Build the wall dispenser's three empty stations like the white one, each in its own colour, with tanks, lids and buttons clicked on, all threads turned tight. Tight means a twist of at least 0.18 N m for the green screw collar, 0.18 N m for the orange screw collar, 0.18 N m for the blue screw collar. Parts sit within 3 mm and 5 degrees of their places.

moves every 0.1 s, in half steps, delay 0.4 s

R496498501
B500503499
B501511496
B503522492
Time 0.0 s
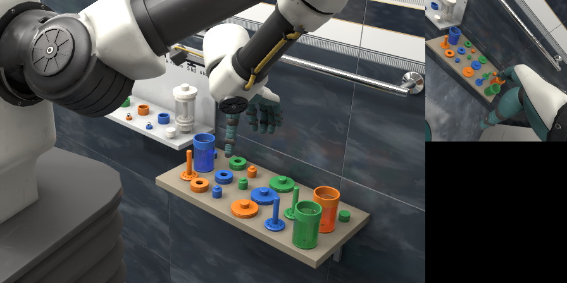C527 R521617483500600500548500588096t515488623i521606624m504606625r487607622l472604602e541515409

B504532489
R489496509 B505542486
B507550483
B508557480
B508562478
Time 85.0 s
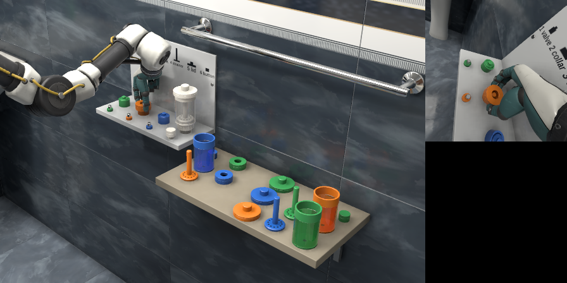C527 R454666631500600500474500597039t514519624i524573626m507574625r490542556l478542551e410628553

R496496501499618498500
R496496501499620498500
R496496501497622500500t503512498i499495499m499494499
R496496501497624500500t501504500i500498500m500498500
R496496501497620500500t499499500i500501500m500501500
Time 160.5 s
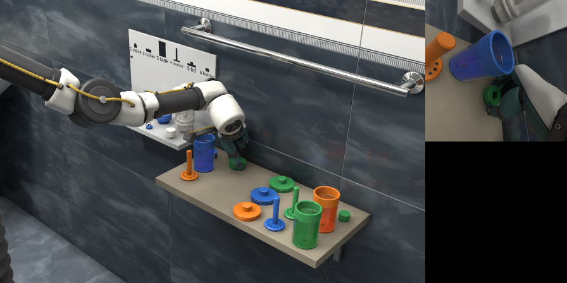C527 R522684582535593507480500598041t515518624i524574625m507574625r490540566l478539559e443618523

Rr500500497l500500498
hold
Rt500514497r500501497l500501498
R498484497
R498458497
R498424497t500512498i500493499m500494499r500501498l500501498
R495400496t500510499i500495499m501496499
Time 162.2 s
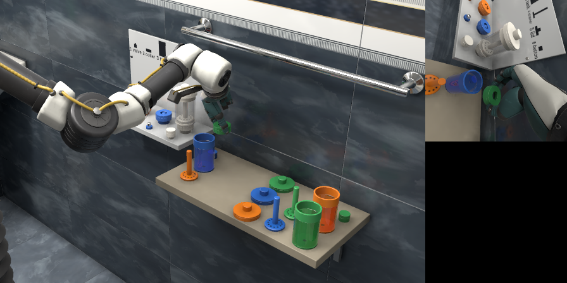C527 R509656580535593511468501595039t514519624i524572626m506573625r490542556l478542551e445618497

R411508545500476500500
R423518567501478502500t501512498i499494499m500495499
R440520573501480502500t501510498i499495499m500496499
R456520564500484500500
R473512543500490500500
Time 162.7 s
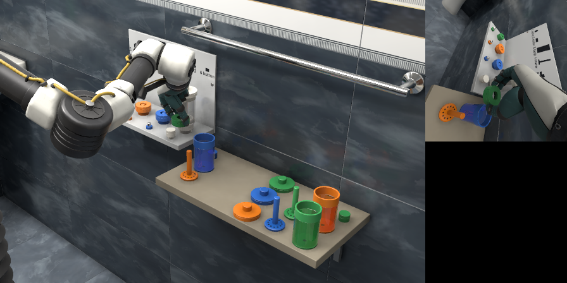C527 R485652579531593518448501585039t514519624i524572625m506573625r490543556l478542551e446611482

R486504521
R495498504500498500500
hold
hold
B500501500
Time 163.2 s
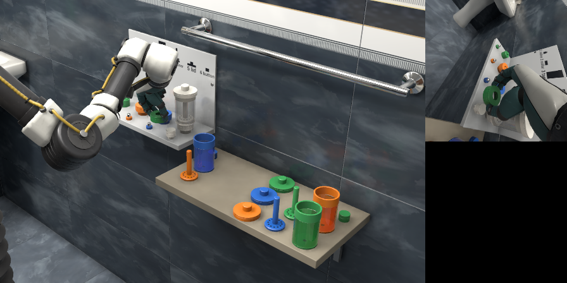C527 R469657595527593524434500575039t515518624i523573625m506573625r490543556l478542551e435630501

B502508500
B506522500
B511536499
B514548499
B515554500
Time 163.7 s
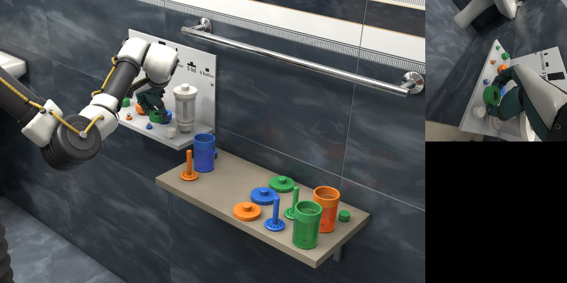C527 R468657596527593524433500575039t515518624i523573625m506573625r490543556l478542551e434631502

B515554500
B514548500
B511539499
B507525500
hold
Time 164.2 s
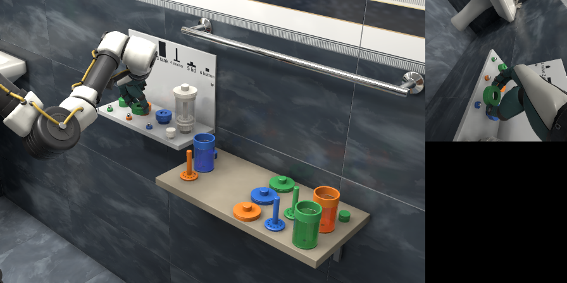C527 R452657610527593524433500575039t515518624i523573625m506573625r490543556l478542551e418631516

hold
hold
hold
hold
hold
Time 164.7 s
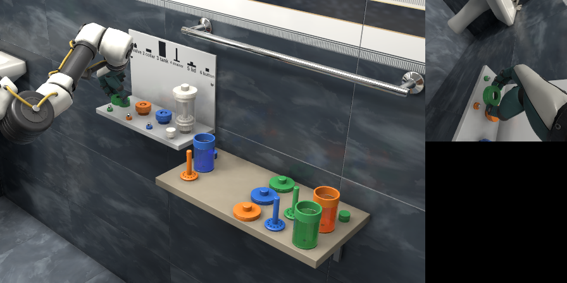C527 R438657622527593524434501575039t515518624i523573625m506573625r490543556l478542551e405630528

hold
hold
hold
hold
hold
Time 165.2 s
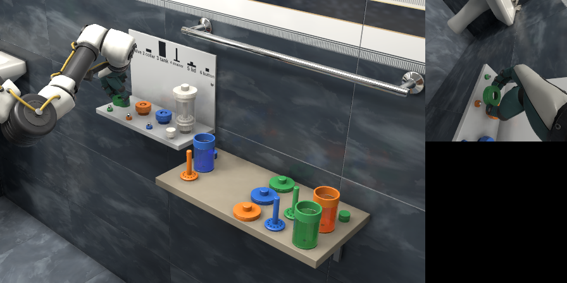C527 R439657622527593524434500575039t515518624i523573625m506573625r490543556l478542551e405631528

R495498529
R492500562
R491502593t500511499i500494499
R489506604500500500500
R488510590t500513498m500495499
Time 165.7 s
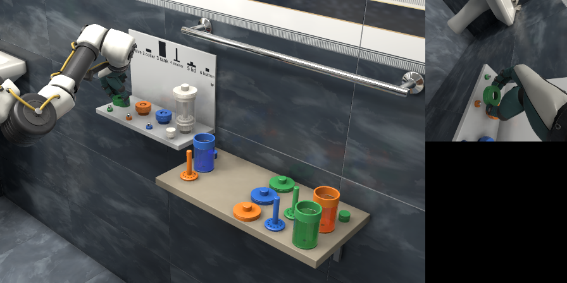C527 R439657621527593524434500575039t515518624i523573625m506573625r490543556l478542551e405631528

R489512561t501514498i499493499m500494499
R495508526t501515497m500494498
R498500507t501512498
Rt501510499i499494499m500495499
hold
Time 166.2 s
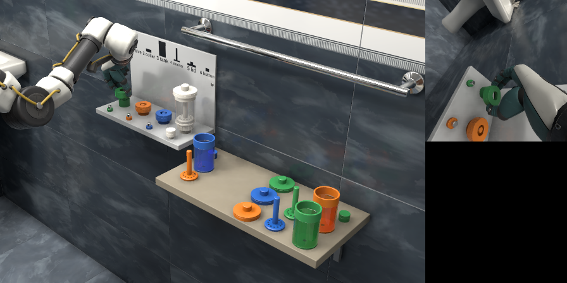C527 R438659642526594524433500575039t514518624i524572625m506573625r490543556l478542551e396635554

Rm500496499
hold
R497498500
R497506500
R499514498
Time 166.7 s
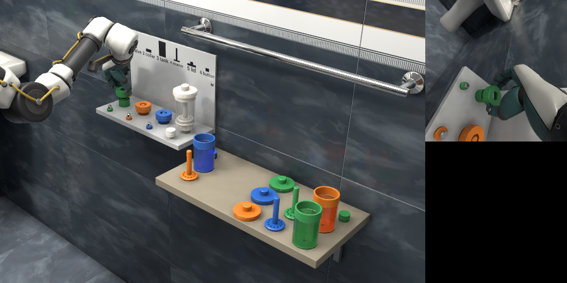C527 R437661645527593524434500575039t514518624i524572625m506573626r490543556l478542551e394634558

R499518498
R497516500
R497510500
hold
Rt502513498m500495499
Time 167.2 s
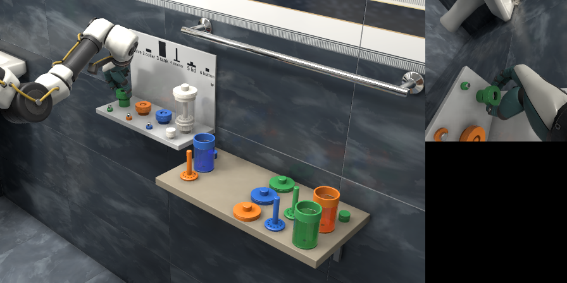C527 R437662645527593524434500575039t514518625i524573625m506573625r490543556l478542551e394635558

Rt502514498i499494499
Rt502515497i499493499m500494499
R496498501500522500500
R495500504500562500500
R495500506500592500500
R493498508500604500500
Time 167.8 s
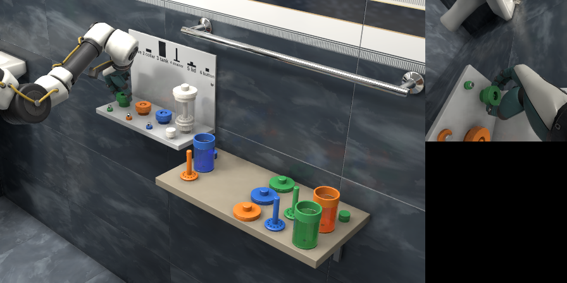C527 R437665645527593524434500575039t514518625i523572625m506573625r490543556l478542551e393635558

R496498508500604500500
R499500508502606499500
R500498507500606497500
R500498507499608498500
R502498506499608498500
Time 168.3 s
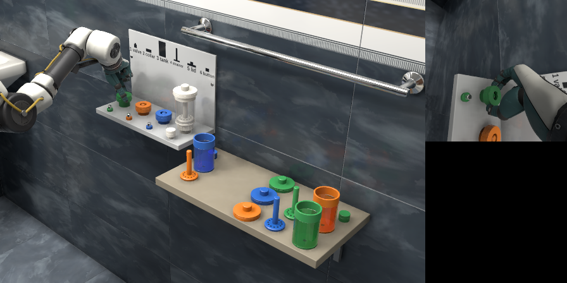C527 R437665646534594507479500598039t514519624i523572626m507573626r490543556l478542551e382642559

R502500506499608498500
R504498505499608498500t502509499i500496499m500496499
R502498503499598498500t501502500i500499500m500499500
R504498502499590498500t500498500i500502500m500502500
R502496499499562498500t501496500i500504500m500504500
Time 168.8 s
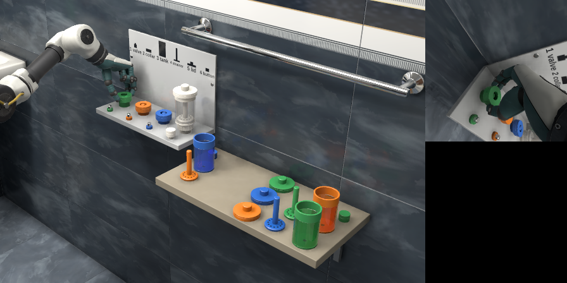C527 R438665646529594480557500582039t514518624i523572626m507573626r490543556l478542551e366639575

Rt501494500i500508500m500507500r500499501l500499501
R496496498503486500500t502495500m500506500r500500503l501497503
R495496496508454501500t501499500i500504500m500503500r500499504l501497506
R492496493511436501500r500497505l501499504
R494494492514420505500r500498506l500500502
